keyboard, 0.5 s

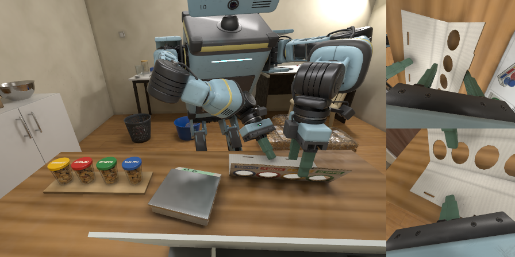R 243 359 508, 33 68 -66, -90 1 -44, 0. L 253 294 377, -1 100 -2, -16 -2 -99, 61. Base. Camera 377, -2 44 90, 100 5 0

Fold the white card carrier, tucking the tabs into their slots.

L> d4 r11 w22 x2
